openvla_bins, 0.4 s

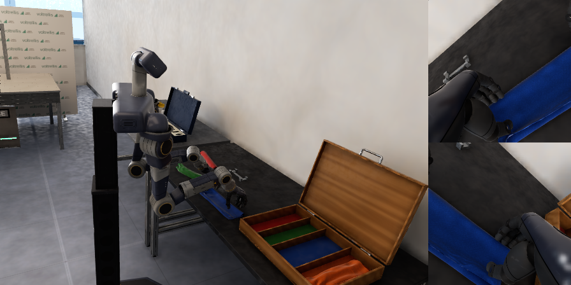R 97 317 1740, -11 91 39, 79 -16 60, 41, tips 15 19 124, 21 74 125, 4 75 125, -12 76 122, -27 78 109. L -12 250 1894, -5 95 31, -88 10 -46, 41, tips 15 -19 124, 21 -74 125, 4 -74 125, -13 -76 122, -27 -78 110. Base. Camera 1799, 8 -93 -35

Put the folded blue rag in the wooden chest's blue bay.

127 147 135 128 128 128 106 128 128 128 128 128 128 128 128 128 128 128 128 128 128 128 127 147 135 128 128 128 109 128 128 128 128 128 128 128 128 128 128 128 128 128 128 128 128 128 128
